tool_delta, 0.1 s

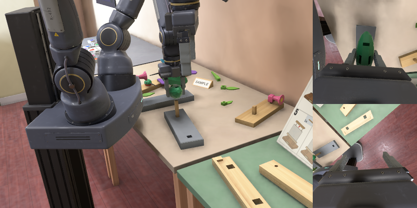R 51 233 783, 0 100 0, -17 0 -98, 110. L 23 500 1280, 0 100 0, 98 0 18, 50. Base. Camera 633, -4 39 92, 99 10 0

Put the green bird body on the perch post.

R500500500500500500500 L500500504499499500490 B500500500
